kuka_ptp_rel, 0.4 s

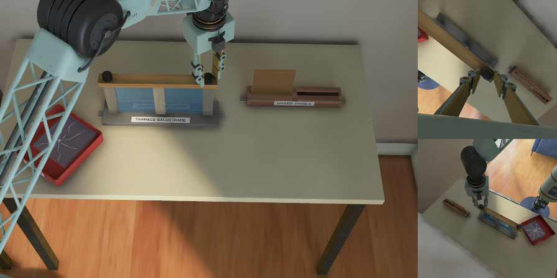R joints 35 46 81 0 53 112, 764 -522 223, 0 0 -100, 54 -84 0, 44. Torso joints 161. Camera -313 -532 1614, 52 0 -85, 2 -100 1

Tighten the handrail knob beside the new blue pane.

PTP_REL {A1 0.78, A2 -4.24, A3 0.32, A4 -0.01, A5 3.85, A6 -0.78}
GRIP(89.3)
